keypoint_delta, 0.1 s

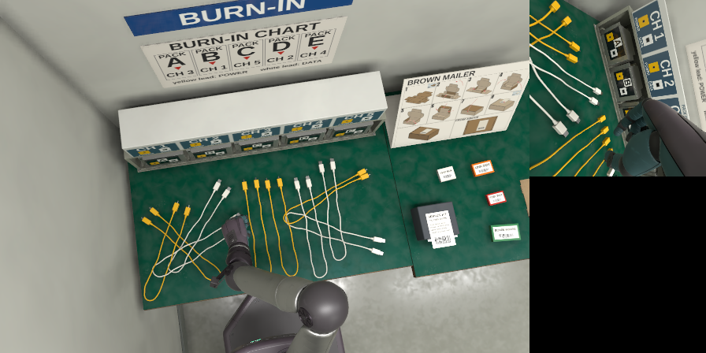R -60 1425 112, 38 88 28, -59 0 81, 13, tips 15 27 124, 15 66 125, 6 43 74, -10 40 67, -21 39 60. Base. Camera 1581, 0 98 19, 100 0 0

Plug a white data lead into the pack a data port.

R435560495527479518520479524t500500500i500501500m500500500r500500499l500500500 B500500500
